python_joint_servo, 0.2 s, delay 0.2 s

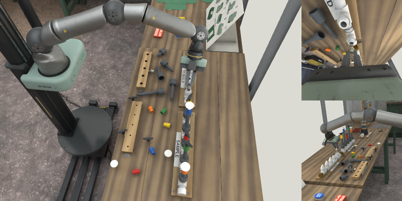R joints -12 67 -19 45 -14 77 -73, 730 -49 124, -9 -52 -85, 99 -17 0, 11. Torso joints 536. Camera 700 -746 959, -13 57 -81, 99 15 -5
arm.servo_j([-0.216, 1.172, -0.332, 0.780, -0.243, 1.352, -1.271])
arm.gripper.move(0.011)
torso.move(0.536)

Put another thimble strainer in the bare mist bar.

arm.servo_j([-0.216, 1.191, -0.329, 0.789, -0.246, 1.322, -1.264])
arm.gripper.move(0.000)
